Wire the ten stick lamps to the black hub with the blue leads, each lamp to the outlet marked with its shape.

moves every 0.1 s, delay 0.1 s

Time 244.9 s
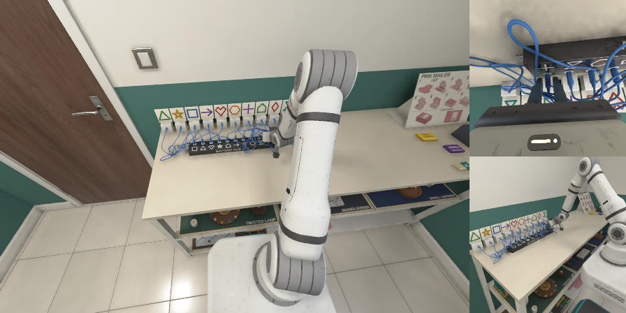C549 R546661426490565576401500487020e546540338

hold
hold
hold
hold
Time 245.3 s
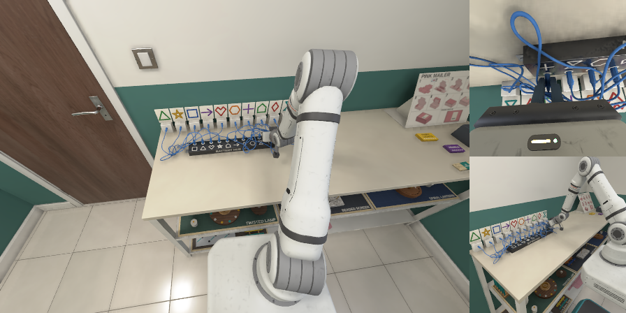C549 R546660426490565576401500487010e546540338

R500501500
R500504500
R500507499499500500500
R500510499498500500500
R500512499497500500500
hold
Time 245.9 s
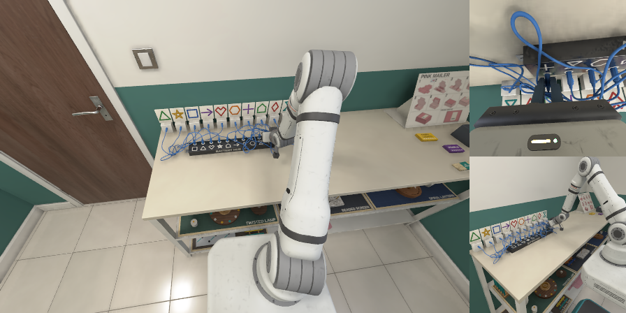C549 R546661427490564576401500487010e546540339

hold
R500505500498500500500
R500500500499500500500
R500499500
